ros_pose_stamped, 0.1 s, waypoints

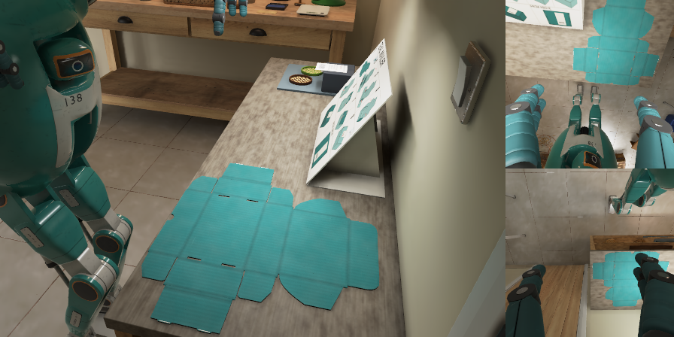R 287 -416 1185, 0 0 -100, 0 100 0, 126, tips 0 -75 146, 12 74 147, -12 74 147. L 506 -14 1203, 0 0 -100, 0 -100 0, 126, tips 0 75 145, 12 -74 147, -12 -74 147. Base. Camera 700 -759 1383, -15 81 -57, 98 20 2
right_pose: {position: {x: 0.2874, y: -0.4164, z: 1.1847}, orientation: {x: 0.000, y: 1.000, z: 0.002, w: 0.001}}
right_gripper: {position: 0.1261}
right_thumb: {thumb_x: 0.0000, thumb_y: -0.0749, thumb_z: 0.1456}
right_index: {index_x: 0.0115, index_y: 0.0736, index_z: 0.1467}
right_middle: {middle_x: -0.0115, middle_y: 0.0736, middle_z: 0.1467}
left_pose: {position: {x: 0.5064, y: -0.0135, z: 1.2030}, orientation: {x: 1.000, y: 0.000, z: 0.000, w: 0.002}}
left_gripper: {position: 0.1261}
left_thumb: {thumb_x: 0.0000, thumb_y: 0.0751, thumb_z: 0.1454}
left_index: {index_x: 0.0115, index_y: -0.0740, index_z: 0.1466}
left_middle: {middle_x: -0.0115, middle_y: -0.0740, middle_z: 0.1466}
base: {forward: 0.0000, left: 0.0000, turn_left: 0.000}

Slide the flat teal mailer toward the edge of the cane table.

right_pose: {position: {x: 0.2876, y: -0.4173, z: 1.1850}, orientation: {x: 0.000, y: 1.000, z: -0.001, w: 0.000}}
left_pose: {position: {x: 0.5067, y: -0.0141, z: 1.2033}, orientation: {x: 1.000, y: 0.000, z: 0.000, w: 0.001}}
base: {forward: 0.0043, left: -0.0163, turn_left: -0.004}
